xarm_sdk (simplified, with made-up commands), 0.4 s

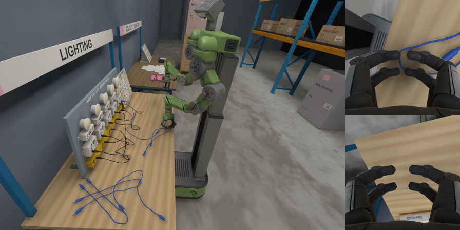R 271 -485 919, 0 0 -100, 18 98 0, 22, tips 18 -19 131, 18 19 131, -18 19 131, -18 -20 131. L 228 58 796, -9 26 -96, 94 34 0, 9, tips 18 14 130, 18 -11 129, -18 -12 130, -18 12 130. Base. Camera 287 1152 1636, -6 -84 -54, -100 1 10
right.set_servo_cartesian([271.3, -484.8, 918.5, 179.8, 0.1, 169.7])
right.set_gripper_position(151)
right.move_thumb(18.4, -19.2, 130.8)
right.move_index(18.4, 19.2, 130.7)
right.move_middle(-18.4, 18.9, 130.9)
right.move_ring(-18.4, -19.6, 130.7)
left.set_servo_cartesian([228.1, 57.9, 796.3, -180.0, -15.9, 110.0])
left.set_gripper_position(63)
left.move_thumb(18.3, 14.0, 130.1)
left.move_index(18.4, -11.3, 129.2)
left.move_middle(-18.4, -12.1, 129.6)
left.move_ring(-18.4, 12.2, 129.6)
base.move(0.0, 0.0, 0.0)

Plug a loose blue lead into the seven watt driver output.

right.move_thumb(18.4, -19.5, 130.6)
right.move_index(18.4, 19.4, 130.7)
right.move_middle(-18.4, 19.5, 130.8)
right.move_ring(-18.4, -19.5, 130.9)
left.set_gripper_position(148)
left.move_thumb(18.3, 19.0, 131.1)
left.move_index(18.4, -19.5, 130.9)
left.move_middle(-18.4, -19.7, 130.2)
left.move_ring(-18.4, 19.8, 130.1)
base.move(0.0, -0.1, 0.0)
